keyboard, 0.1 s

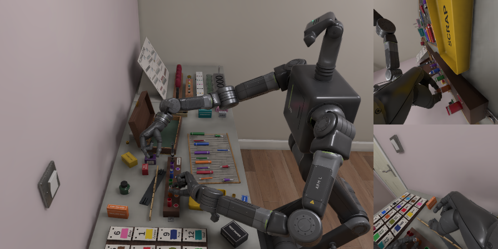R -121 799 978, 19 64 -74, -97 0 -25, 11, tips 15 28 124, 15 65 125, 6 43 74, -10 40 66, -21 39 60. L -42 905 902, -88 40 24, -27 -2 -96, 1, tips 16 -36 124, 16 -59 125, 7 -45 63, -10 -43 55, -22 -42 50. Base. Camera 980, 1 56 83, 100 -2 0

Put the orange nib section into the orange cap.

R> x1 L> x1 thumb 0 6 2 index -1 -7 2
